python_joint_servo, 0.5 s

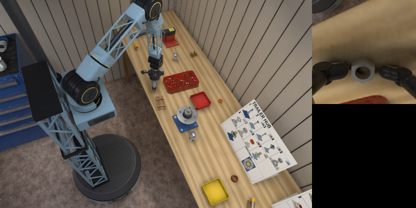R joints -19 58 3 114 -16 8 -23, 569 206 854, -1 0 -100, 49 87 0, 48, tips 0 -37 158, 30 125 157, 0 34 160, -30 122 159. Torso joints 718. Base. Camera 73 -709 2212, 26 46 -85, 89 -45 3
arm.servo_j([-0.340, 1.021, 0.049, 1.992, -0.287, 0.141, -0.405])
arm.gripper.move(0.048)
arm.move_thumb(0.000, -0.037, 0.158)
arm.move_index(0.030, 0.125, 0.157)
arm.move_middle(0.000, 0.034, 0.160)
arm.move_ring(-0.030, 0.122, 0.159)
torso.move(0.718)
base.move(0.000, 0.000, 0.000)

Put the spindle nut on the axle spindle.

arm.servo_j([-0.341, 1.023, 0.047, 1.991, -0.287, 0.138, -0.405])
arm.gripper.move(0.038)
arm.move_thumb(0.000, -0.032, 0.158)
arm.move_middle(0.000, 0.029, 0.160)
arm.move_ring(-0.030, 0.125, 0.157)
